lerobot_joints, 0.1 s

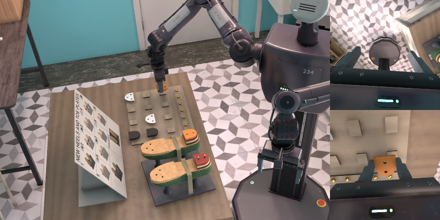R joints 50 137 -104 99 -43 21 -67, 11 -653 893, 0 0 -100, -82 -57 0, 48. L joints 130 9 -118 83 -75 42 159, 510 34 1109, 0 0 -100, 0 -100 0, 110. Torso joints 730. Base. Camera 1447 171 2241, -64 -36 -67, -43 90 -8
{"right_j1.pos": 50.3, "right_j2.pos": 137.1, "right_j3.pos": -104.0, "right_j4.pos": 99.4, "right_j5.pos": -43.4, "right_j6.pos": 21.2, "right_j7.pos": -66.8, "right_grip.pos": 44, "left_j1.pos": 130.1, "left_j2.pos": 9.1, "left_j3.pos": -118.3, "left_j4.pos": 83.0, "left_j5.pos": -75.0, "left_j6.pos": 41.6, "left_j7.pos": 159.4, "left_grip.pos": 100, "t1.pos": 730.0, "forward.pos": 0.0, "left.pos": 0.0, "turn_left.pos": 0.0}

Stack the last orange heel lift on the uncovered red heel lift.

{"right_j1.pos": 48.7, "right_j2.pos": 141.0, "right_j3.pos": -97.0, "right_j4.pos": 108.2, "right_j5.pos": -47.4, "right_j6.pos": 19.2, "right_j7.pos": -62.4, "right_grip.pos": 34, "left_j1.pos": 130.1, "left_j2.pos": 9.1, "left_j3.pos": -118.3, "left_j4.pos": 83.0, "left_j5.pos": -75.0, "left_j6.pos": 41.6, "left_j7.pos": 159.5, "left_grip.pos": 100, "t1.pos": 730.4, "forward.pos": 0.0, "left.pos": 0.0, "turn_left.pos": 0.0}
